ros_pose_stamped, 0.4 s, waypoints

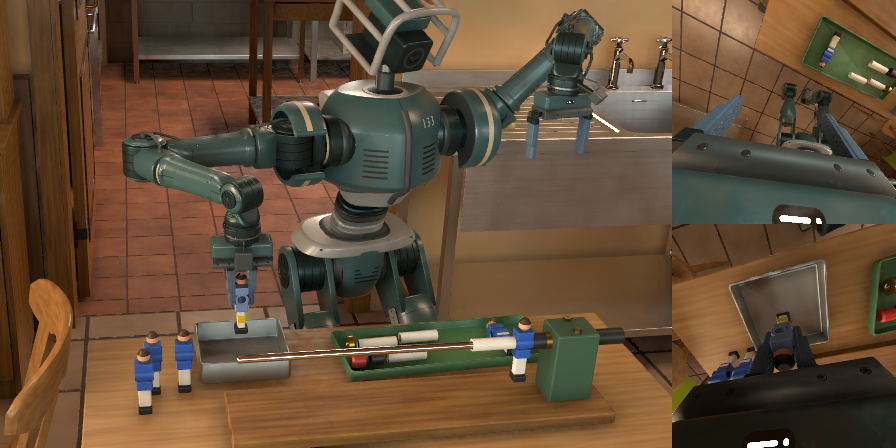R 324 -431 136, -2 1 -100, 22 97 0, 24. L 345 234 372, 0 0 -100, 0 -100 0, 110. Base. Camera 1870 -972 984, -83 39 -39, 41 91 5
right_pose: {position: {x: 0.3242, y: -0.4305, z: 0.1364}, orientation: {x: -0.112, y: -0.994, z: -0.003, w: 0.009}}
right_gripper: {position: 0.0244}
left_pose: {position: {x: 0.3446, y: 0.2341, z: 0.3719}, orientation: {x: 1.000, y: 0.001, z: 0.001, w: 0.000}}
left_gripper: {position: 0.1100}
base: {forward: 0.0000, left: 0.0000, turn_left: 0.000}

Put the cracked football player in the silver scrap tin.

right_pose: {position: {x: 0.3124, y: -0.4271, z: 0.1115}, orientation: {x: -0.114, y: -0.970, z: -0.025, w: 0.214}}
right_gripper: {position: 0.0004}
left_pose: {position: {x: 0.3450, y: 0.2340, z: 0.3717}, orientation: {x: 1.000, y: 0.001, z: 0.000, w: 0.000}}
base: {forward: 0.0000, left: -0.0001, turn_left: 0.000}
